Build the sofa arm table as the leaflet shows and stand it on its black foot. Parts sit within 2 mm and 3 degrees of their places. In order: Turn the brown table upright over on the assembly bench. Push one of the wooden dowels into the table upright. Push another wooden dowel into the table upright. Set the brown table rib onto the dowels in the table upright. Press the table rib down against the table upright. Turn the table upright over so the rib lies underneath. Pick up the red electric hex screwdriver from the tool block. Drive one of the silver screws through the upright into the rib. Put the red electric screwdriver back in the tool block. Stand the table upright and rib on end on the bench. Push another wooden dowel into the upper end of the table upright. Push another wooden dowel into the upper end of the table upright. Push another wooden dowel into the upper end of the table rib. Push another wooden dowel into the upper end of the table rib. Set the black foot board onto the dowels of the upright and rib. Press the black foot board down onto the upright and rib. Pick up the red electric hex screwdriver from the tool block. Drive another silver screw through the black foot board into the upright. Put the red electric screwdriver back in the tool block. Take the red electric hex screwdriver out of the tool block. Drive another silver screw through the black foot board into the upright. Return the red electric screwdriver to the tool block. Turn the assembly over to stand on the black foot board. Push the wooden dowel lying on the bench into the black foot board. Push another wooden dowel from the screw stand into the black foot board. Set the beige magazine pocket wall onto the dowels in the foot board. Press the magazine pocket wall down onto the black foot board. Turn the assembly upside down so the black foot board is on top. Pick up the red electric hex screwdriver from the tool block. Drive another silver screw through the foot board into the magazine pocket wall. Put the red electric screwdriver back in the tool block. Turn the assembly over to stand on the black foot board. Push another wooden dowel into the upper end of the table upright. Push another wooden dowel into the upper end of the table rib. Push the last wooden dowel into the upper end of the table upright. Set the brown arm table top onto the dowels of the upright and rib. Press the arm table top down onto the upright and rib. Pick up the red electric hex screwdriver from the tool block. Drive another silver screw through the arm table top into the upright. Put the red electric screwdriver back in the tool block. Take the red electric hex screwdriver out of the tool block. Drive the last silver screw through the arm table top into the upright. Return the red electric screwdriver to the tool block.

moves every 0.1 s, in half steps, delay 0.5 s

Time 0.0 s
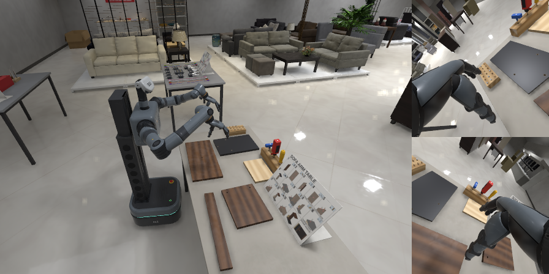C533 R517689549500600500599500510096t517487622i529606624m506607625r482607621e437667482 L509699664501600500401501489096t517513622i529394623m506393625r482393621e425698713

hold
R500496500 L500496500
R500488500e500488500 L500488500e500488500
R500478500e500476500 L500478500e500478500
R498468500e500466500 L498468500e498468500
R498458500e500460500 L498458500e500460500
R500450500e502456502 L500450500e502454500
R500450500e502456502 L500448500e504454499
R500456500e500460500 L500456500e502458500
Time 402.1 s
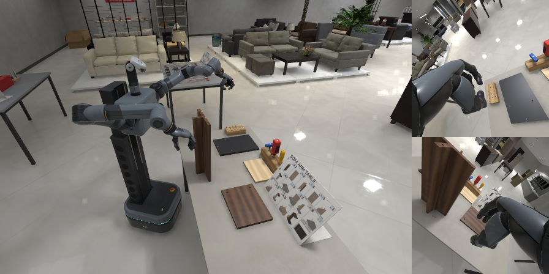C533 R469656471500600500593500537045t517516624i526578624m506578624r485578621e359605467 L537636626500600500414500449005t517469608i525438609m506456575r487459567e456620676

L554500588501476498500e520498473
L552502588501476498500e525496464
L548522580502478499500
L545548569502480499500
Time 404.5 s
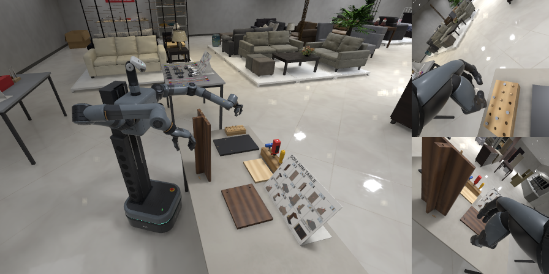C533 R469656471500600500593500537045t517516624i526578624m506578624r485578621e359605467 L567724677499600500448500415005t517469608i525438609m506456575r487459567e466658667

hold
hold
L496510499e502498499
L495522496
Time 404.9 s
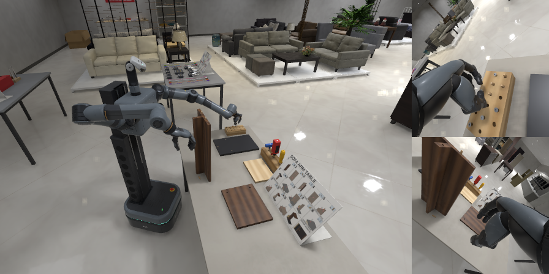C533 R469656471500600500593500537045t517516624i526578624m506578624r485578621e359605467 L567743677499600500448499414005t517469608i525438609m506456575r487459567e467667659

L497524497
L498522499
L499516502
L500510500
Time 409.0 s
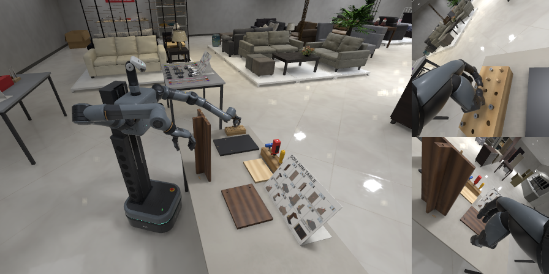C533 R469656471500600500593500537045t517516624i526578624m506578624r485578621e359605467 L566747676500600500448500415000t516464607i525445609m506456565r487458558e467669658

L500392500
L502392501
L500392500
L498394499498500501500e496452513
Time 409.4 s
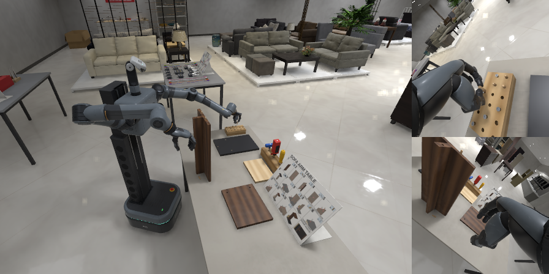C533 R469656471500600500593500537045t517516624i526578624m506578624r485578621e359605467 L566731676500600500447501415000t516464607i525445609m506456565r487458558e465659667

L492394498496504501500e488452519
L477400493490512499500e470454537
L463410489484522497500e451454553
L456426487480526498500e445456553
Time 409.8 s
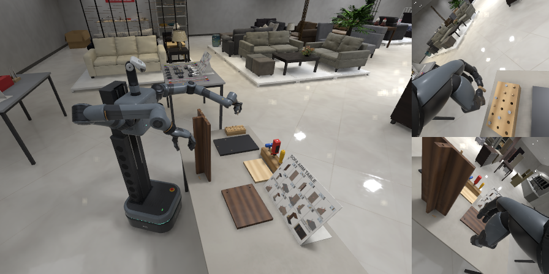C533 R469656471500600500593500537045t517516624i526578624m506578624r485578621e359605467 L566711676500600500447500415000t516464607i525445609m506456565r487458558e464651672

L453442484478528498500
L453450484478532498500
L451452484480534498500
L451452482484534497500
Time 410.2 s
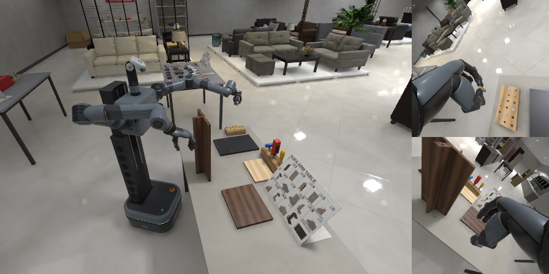C533 R469656471500600500593500537045t517516624i526578624m506578624r485578621e359606467 L562686675502600493440496420000t516464607i525445609m506456565r487458558e457638681

L450452477490536497500
L447452466494538498500
L447454451496536499500
L450462429496530499500
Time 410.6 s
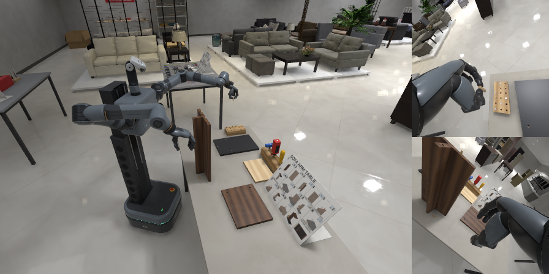C533 R469656471500600500593500537045t517516624i526578624m506578624r485578621e359605467 L551673671501598478423487438000t516464607i525445609m506456565r487458558e443630691

L455472410498522499500
L459478405498518499500
L459480403498516499500
L459480403498514499500
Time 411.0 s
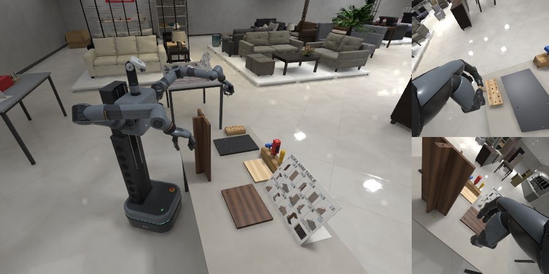C533 R469656471500600500593500537045t517516624i526578624m506578624r485578621e359605467 L539663663497597475409487461000t516464607i525445609m506456565r487458558e432624695

L457480402500516500500
L457480402500516500500
L459480403501516498500e529500486
L459480403503516497500e537502481
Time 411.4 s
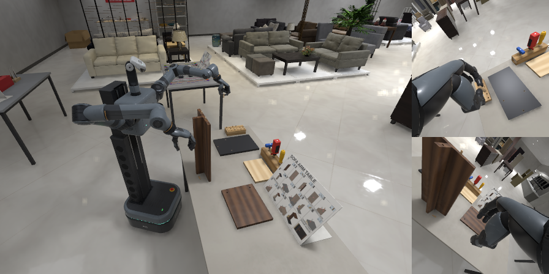C533 R469656471500600500593500537045t517516624i526578624m506578624r485578621e359605467 L531658645494597475404488474000t516464607i525445609m506456565r487458558e430623695

L458478400505516497500e547506476
L457480402505514497500e553504467
L457480402505514497500e554502464
L458480400505516497500e559500453
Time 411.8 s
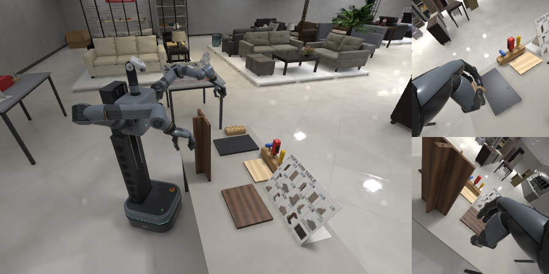C533 R469656471500600500593500537045t517516624i526578624m506578624r485578621e359605467 L522654624492597476402489485000t516464607i525445609m506456565r487458558e434623694

L457480402507514496500
L457480402507514496500
L458478400507516496500
L458480400508516494500
